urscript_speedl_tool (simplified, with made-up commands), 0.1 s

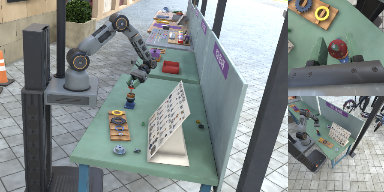R -7 619 1706, -54 61 -58, -74 -1 68, 40. Base. Camera 1617, 4 37 93, 99 -11 0

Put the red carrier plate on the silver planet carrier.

speedl(in_tool([-0.057, 0.000, 0.050, 0.00, 0.00, 0.00]), a=5)
rq_move(159)
set_base([0.000, 0.000, 0.00])
